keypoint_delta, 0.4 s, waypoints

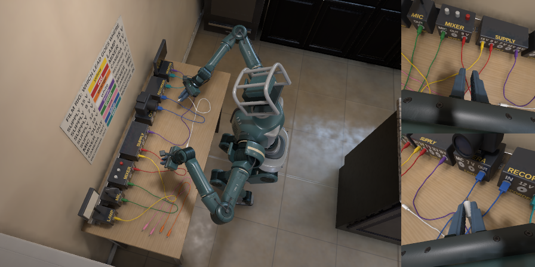R -88 1523 1010, -63 70 -33, -47 -1 88, 12. L -162 1444 579, -59 79 16, 25 -1 97, 12. Base. Camera 2429, 2 89 45, 100 -2 0

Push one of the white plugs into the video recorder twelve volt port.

R492529515467501582495501567 L500500500 B500500500
